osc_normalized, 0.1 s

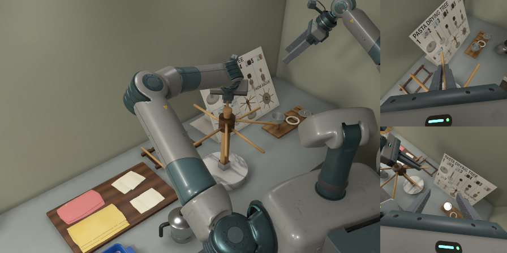R 733 -310 415, 37 49 -79, 80 -60 0, 85. L 719 -60 279, 56 -26 -79, -43 -90 0, 9. Base. Camera -448 525 1156, 74 -27 -61, -35 -94 -1

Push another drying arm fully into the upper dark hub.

[0.000, 0.000, 0.000, 0.000, 0.000, 0.000, -0.32, 0.011, -0.006, -0.004, 0.003, 0.006, -0.001, 1.00, 0.000, 0.000, 0.000]
